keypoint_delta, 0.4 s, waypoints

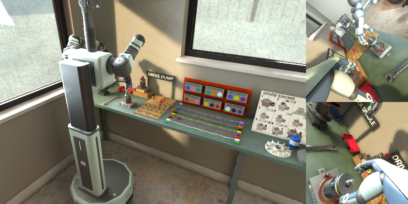R -201 721 1602, -1 100 1, 13 -1 99, 65, tips 13 0 104, 20 78 106, 6 78 105, -8 34 55. L -341 626 1802, 0 100 1, -91 0 42, 81, tips 13 10 103, 18 -89 104, 3 -89 105, -11 -90 102. Base. Camera 1638, 1 46 89, 100 -2 0

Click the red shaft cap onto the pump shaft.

R516483503502500511499500489t500507500i500494500m500493500r500500500 L500500500500500501500501501 B500500500
